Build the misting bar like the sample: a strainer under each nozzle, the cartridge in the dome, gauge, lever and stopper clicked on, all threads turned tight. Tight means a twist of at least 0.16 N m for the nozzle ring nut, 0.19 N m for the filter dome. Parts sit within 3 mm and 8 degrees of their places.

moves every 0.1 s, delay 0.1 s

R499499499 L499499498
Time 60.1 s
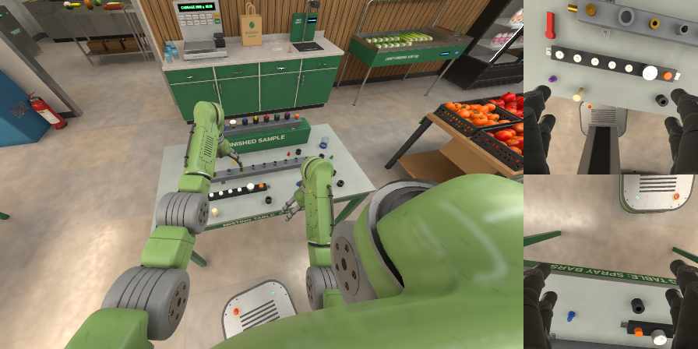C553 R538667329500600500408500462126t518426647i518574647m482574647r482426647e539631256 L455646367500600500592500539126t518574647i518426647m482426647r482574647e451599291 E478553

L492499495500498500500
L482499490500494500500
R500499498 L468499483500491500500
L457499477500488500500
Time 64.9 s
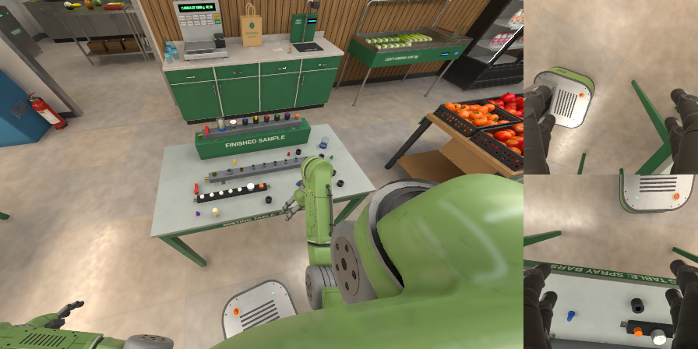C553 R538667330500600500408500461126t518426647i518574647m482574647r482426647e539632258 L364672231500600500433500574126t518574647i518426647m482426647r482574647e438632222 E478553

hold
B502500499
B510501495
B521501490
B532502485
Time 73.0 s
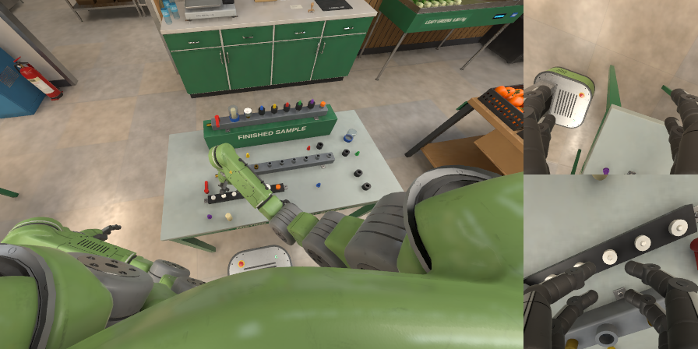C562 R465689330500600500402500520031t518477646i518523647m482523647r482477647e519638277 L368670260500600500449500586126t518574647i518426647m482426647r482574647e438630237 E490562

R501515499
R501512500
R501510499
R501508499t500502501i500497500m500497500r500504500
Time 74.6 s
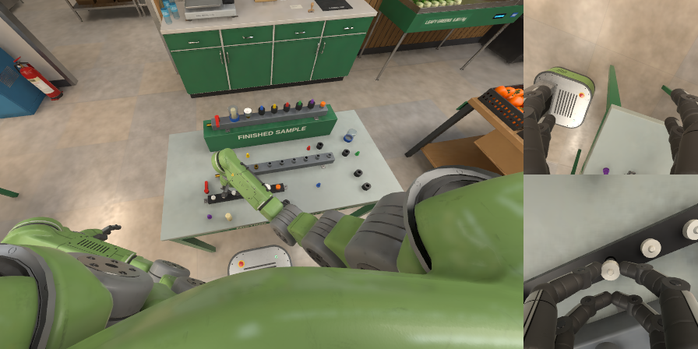C562 R465694330500600500402500520016t518484646i518516646m482507643r482494643e520638276 L368670260500600500449500586126t518574647i518426647m482426647r482574647e438630237 E490562

R516466508t500507498i500490497m500499500r500501500
R529469516t500506498i500492497m500501500r500499500
R540477523t500505498i500493498m500502501r500498501
R547485527t500504498i500494498m500503501r500497501
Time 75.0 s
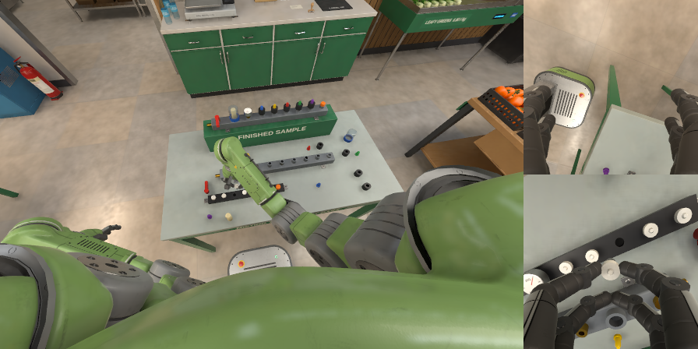C562 R472681334500600500402500520016t518484647i518516646m482508644r482493644e522637278 L368670260500600500449500586126t518574647i518426647m482426647r482574647e438630237 E490562

R549492528t500503499i500495499m500504502r500497502
R549497528m500503501r500497501
R549499527t500506498i500492497m500499499r500501499
R549499527i500492497m500498499r500502499
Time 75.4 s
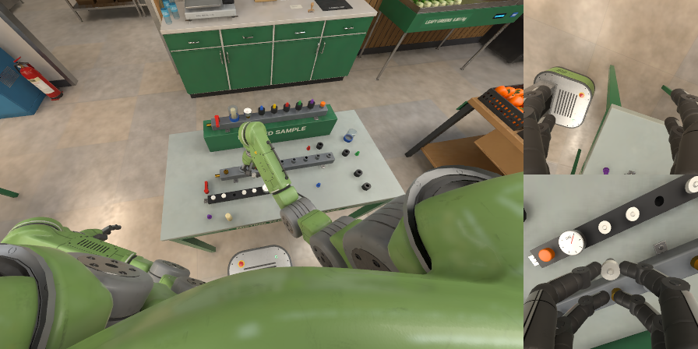C562 R494677348499600499402499520017t518484647i518517647m482511645r482490645e530636283 L368670260500600500449500586126t518574647i518426647m482426647r482574647e438630237 E490562

R549499527
R548499527t500507498i500492497m500498500r500502500
R549500528i500491497
R548500528t500506498i500492497
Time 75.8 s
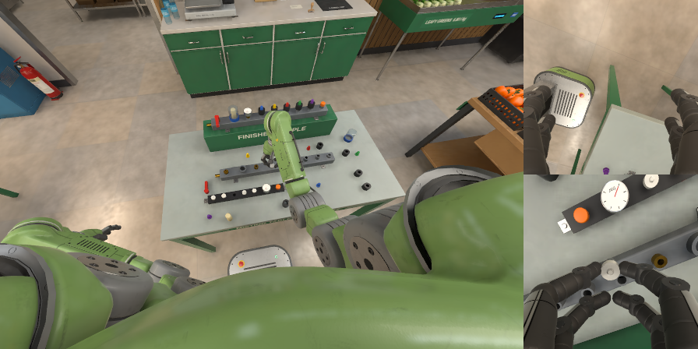C562 R515677360499600499402500520016t518484647i518516647m482509644r482492644e536634290 L368670260500600500449500586126t518574647i518426647m482426647r482574647e438630237 E490562

R547499527t500505498i500493498m500501500r500499500
R541499523t500504499i500495499m500503501r500497501
R534499518t500503499i500496499m500504501
R523501512r500496501
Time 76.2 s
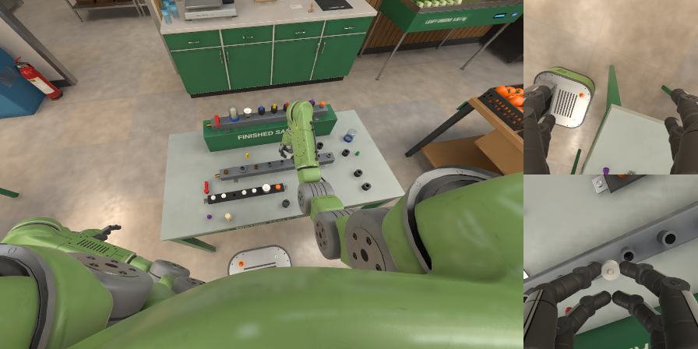C563 R534677372499600499402500520017t518484647i518517647m482510645r482491645e541630298 L368670260500600500449500586126t518574647i518426647m482426647r482574647e437630236 E490562

R513504507t500502499i500496499m500503501r500497501
R506503503i500497499
R502500500t500503499i500496498
Rt500505499i500494498m500498500r500502500
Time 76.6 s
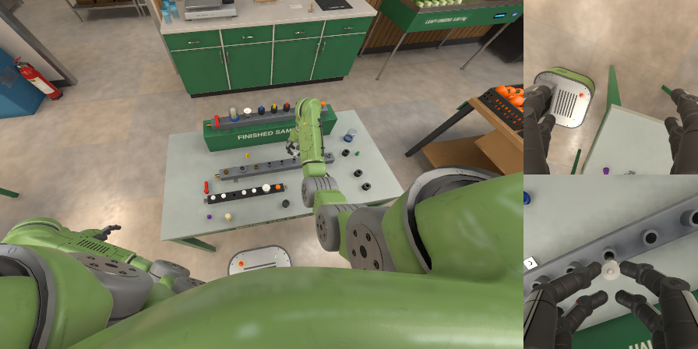C563 R539678375500600499402500520017t518484647i518517647m482513645r482488646e543629299 L368670260500600500449500586126t518574647i518426647m482426647r482574647e437630236 E490562

Rt500506498i500492497m500496499r500504499
Ri500491497r500504498
Rt500505498i500493498m500498499r500502499
R500500499t500503499i500494499m500501500r500499500
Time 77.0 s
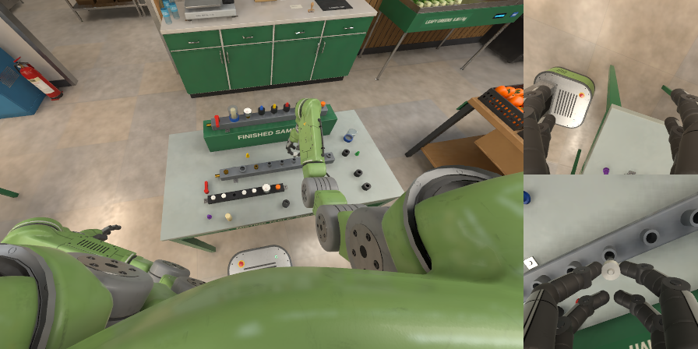C562 R539678375500600500402500521016t518484647i518517647m482510645r482491645e543629299 L368670260500600500449500586126t518574647i518426647m482426647r482574647e438630236 E490562

R500500498i500495499m500503501r500497501
Rt500502499i500496499
Rm500503501r500497501
Ri500497499
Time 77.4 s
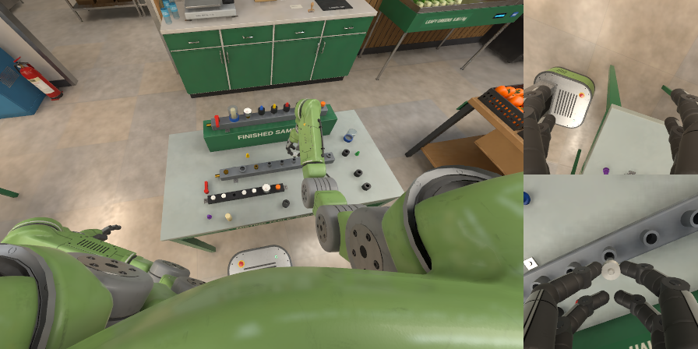C562 R539678375500600500402500521017t518484647i518517647m482512646r482489645e543630299 L368670260500600500449500586126t518574647i518426647m482426647r482574647e438630236 E490562

hold
R501504499t500504499i500494498m500498500r500501500
R501511498t500505499i500492497m500497499r500503499
R502516497i500491497m500496499r500504499
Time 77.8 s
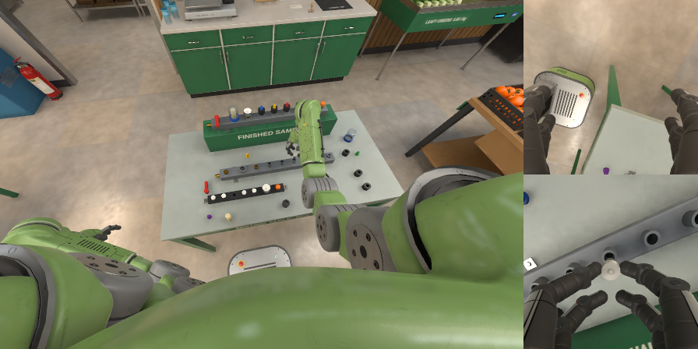C562 R539680374500600499402500520017t518484647i518517647m482512646r482489645e543630299 L368670260500600500449500586126t518574647i518426647m482426647r482574647e438630236 E490562

R501516498i500493497m500498499r500502499
R501514499t500504498i500495498m500501500r500499500
R500511499t500503499i500496499
R500508499t500502499i500498499m500501500r500499500
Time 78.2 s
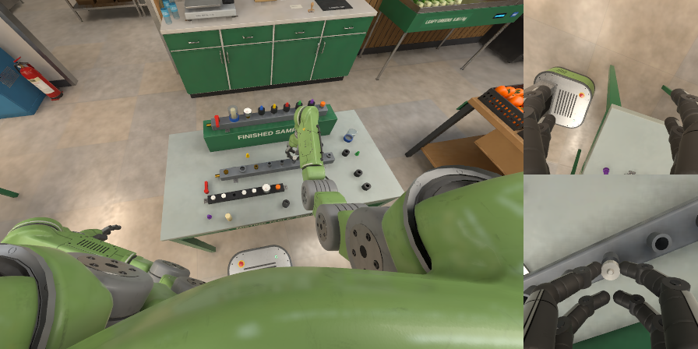C562 R540687374500600499402500521017t518484647i518517647m482510645r482491645e543631298 L368670260500600500449500586126t518574647i518426647m482426647r482574647e437630236 E490562

R501505499t500500501i500499500m500499500r500501500
Rt500499500i500501500m500499500r500501500
R500500499t500498500i500501500m500501500r500499500
R500500499t500497500i500502500m500503500r500497500
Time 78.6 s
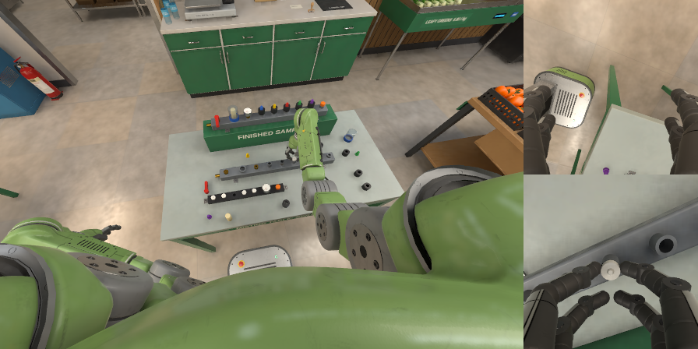C562 R540689374500600499402500521019t518483647i518518647m482510645r482491645e543632297 L368670260500600500449500586126t518574647i518426647m482426647r482574647e438630236 E490562

Rt500497500i500503500m500504500r500496500
Rt500495500i500505500m500509501r500490501
Ri500503500m500509501r500490501
Rt500498499r500492501
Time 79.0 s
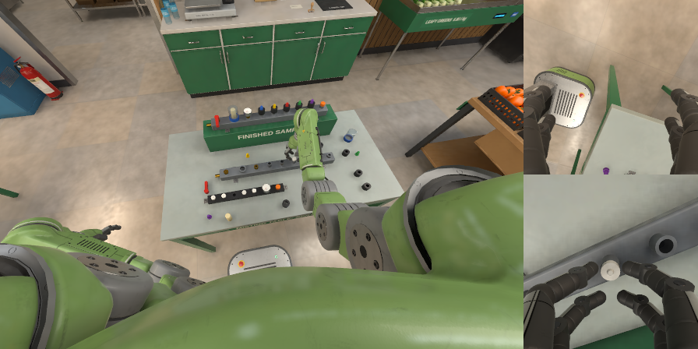C562 R540689374500600500402500521027t518478647i518521647m482516645r482484645e543632297 L368670260500600500449500586126t518574647i518426647m482426647r482574647e438630236 E490562

Rm500504501
R501496499r500498501
R501493499
R500489499
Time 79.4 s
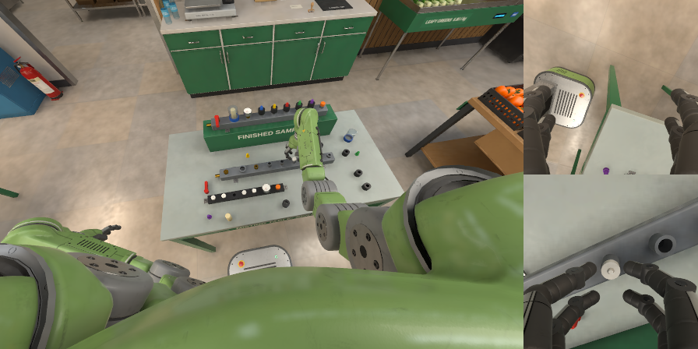C562 R540688374500600500402500520029t518477646i518522647m482522647r482478646e543632297 L368670260500600500449500586126t518574647i518426647m482426647r482574647e438630236 E490562

R499486498500499500500t500499500i500501500m500502500r500498500
R488485493500494500500
R475487486500487500500m500501500r500499500
R464491480500480500500
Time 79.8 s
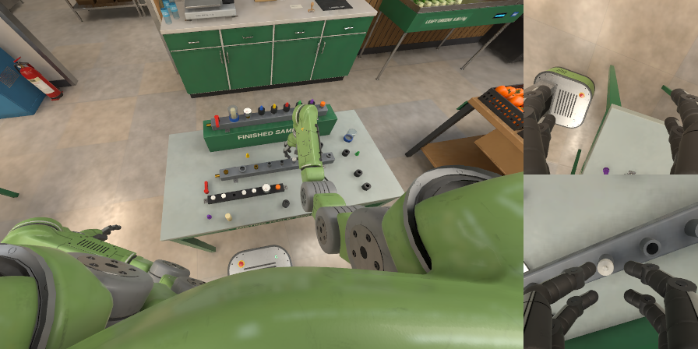C563 R536682372500600500401500514030t518477646i518523647m482523647r482477647e542631297 L368670260500600500449500586126t518574647i518426647m482426647r482574647e437630236 E490562

R457496477500475500500
R454499476500473500500
R454500475500473500500
R454500475500473500500
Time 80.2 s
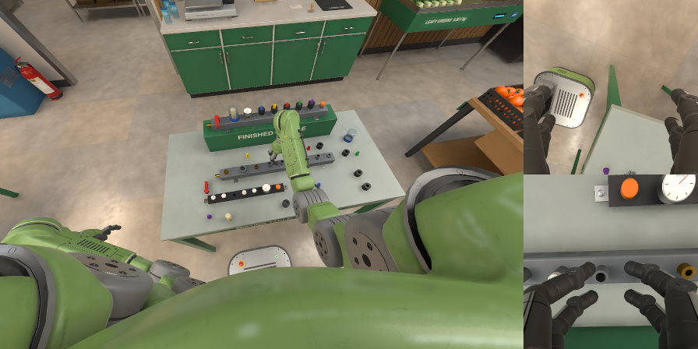C562 R517681362501600501403501477031t518476646i518523647m482523647r482477647e536634290 L368670260500600500449500586126t518574647i518426647m482426647r482574647e438630237 E490562

R454500475499473501500
R455500475499473501500
R455500475500473500500
R455499476500473500500
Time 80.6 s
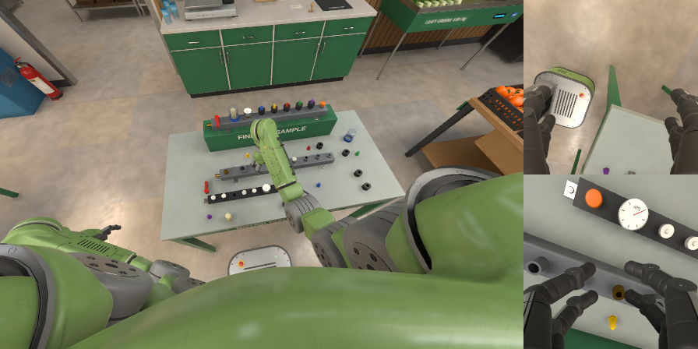C562 R497681351501600500421501439031t518476646i518523647m482523647r482477647e530635284 L368670260500600500449500586126t518574647i518426647m482426647r482574647e438630236 E490562

R455499476499473501500
R455499475499473501500
R455499475500473501500
R455499476500473501500
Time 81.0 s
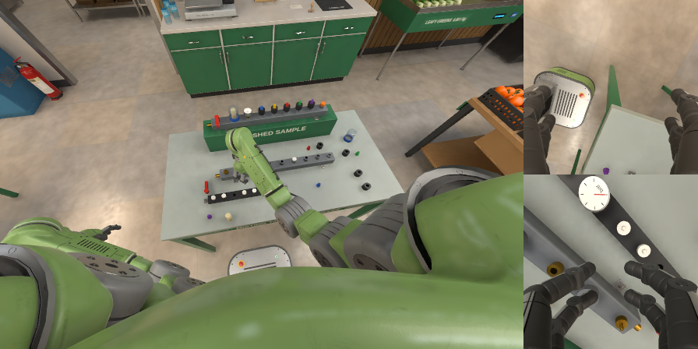C562 R474681339501600500457501410031t518476646i518523647m482523647r482477647e521634280 L368670260500600500449500586126t518574647i518426647m482426647r482574647e438630237 E490562

R455499476500473501500
R455499475500473501500
R455500475500473501500
R456500475499473501500
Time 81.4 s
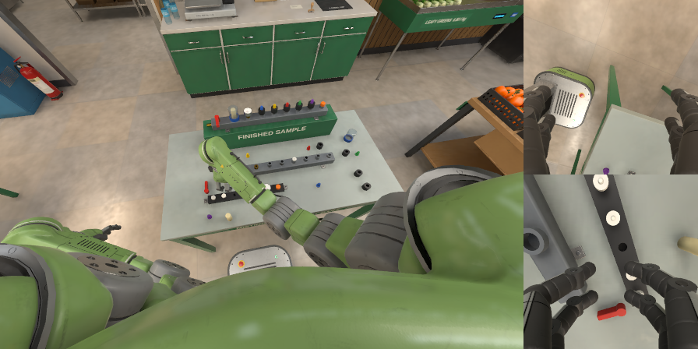C562 R454681328501600501497501400031t518476646i518523647m482523647r482477647e512631279 L368670260500600500449500586126t518574647i518426647m482426647r482574647e438630237 E490562

R457501476500473501500
R464506480500474501500
R472511484500476501500
R484512490500483501500
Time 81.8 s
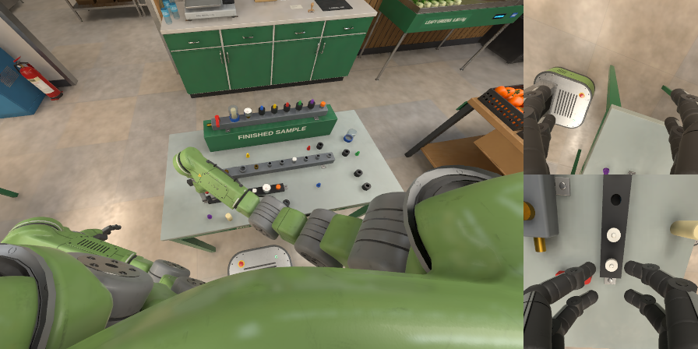C562 R437684320501600500536500407031t518476646i518523647m482523647r482477647e503627279 L368670260500600500449500586126t518574647i518426647m482426647r482574647e438630237 E490562

R493512496500491501500
R499508499
hold
hold
